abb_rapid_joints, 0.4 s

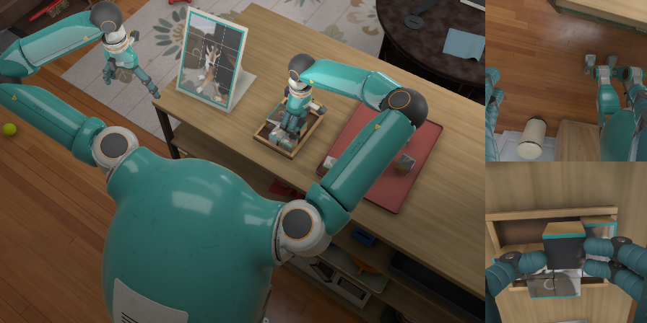R joints 133 53 -102 105 -71 71 84, 477 -75 83, -1 -1 -100, -98 18 1, 33, tips 0 -27 130, 12 24 131, -12 24 131. L joints 123 117 -63 131 -55 105 -42, 306 346 244, 0 0 -100, 0 -100 0, 126, tips 0 75 145, 12 -74 147, -12 -74 147. Torso joints 386. Base. Camera -295 -320 1191, 45 26 -85, 43 -90 -5
T_ROB_R: MoveAbsJ [133.3,53.2,-101.9,104.8,-71.3,71.1,83.6], vmax, fine, tool0;
T_ROB_R: g_MoveTo 33.2;
T_ROB_R: Set_thumb [0.0,-26.5,129.6];
T_ROB_R: Set_index [11.5,23.7,130.9];
T_ROB_R: Set_middle [-11.5,23.9,130.6];
T_ROB_L: MoveAbsJ [122.5,116.6,-63.2,131.2,-55.2,104.5,-41.6], vmax, fine, tool0;
T_ROB_L: g_MoveTo 126.1;
T_ROB_L: Set_thumb [0.0,75.1,145.4];
T_ROB_L: Set_index [11.5,-74.1,146.5];
T_ROB_L: Set_middle [-11.5,-74.1,146.5];
Set_torso [385.9];
Set_base [0.0,0.0,0.0];

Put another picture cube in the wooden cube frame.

T_ROB_R: MoveAbsJ [132.3,52.5,-102.3,104.9,-72.4,70.0,84.3], vmax, fine, tool0;
T_ROB_R: g_MoveTo 18.7;
T_ROB_R: Set_thumb [0.0,-20.4,127.2];
T_ROB_R: Set_index [11.5,18.0,129.3];
T_ROB_R: Set_middle [-11.5,19.3,129.0];
Set_base [0.0,-0.1,0.0];
